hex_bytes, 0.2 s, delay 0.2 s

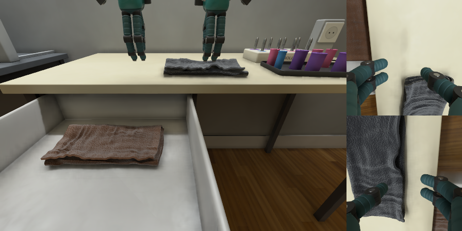R 96 49 445, 1 98 22, 1 22 -98, 49, tips 0 -33 146, 12 32 147, -12 33 147. L -91 47 444, 2 98 22, 0 -22 98, 49, tips 0 34 146, 12 -33 147, -12 -32 147. Base. Head 0 30. Camera 927, 0 50 87, 100 0 0

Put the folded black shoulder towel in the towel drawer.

8008008008008008009BF8008008008008008008008008008008008008008008009BC8008008008008008008008008008016CE800800800
